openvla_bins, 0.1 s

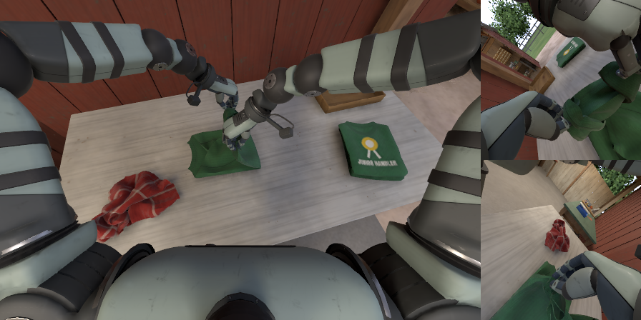R -10 -41 518, 0 47 88, -98 19 -10, 0, tips 13 35 104, 17 48 106, 3 47 105, -11 42 102. L -40 -164 577, -1 46 89, -96 25 -15, 0, tips 13 -37 103, 17 -50 105, 3 -45 103, -10 -43 102. Base. Head 0 62. Camera 1412, 0 -47 -88

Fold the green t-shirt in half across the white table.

128 128 128 128 128 128 0 128 128 128 128 128 128 128 128 128 128 128 128 128 128 128 128 128 128 0 128 128 128 128 128 128 128 128 128 128 128 128 128 128 128 128 128
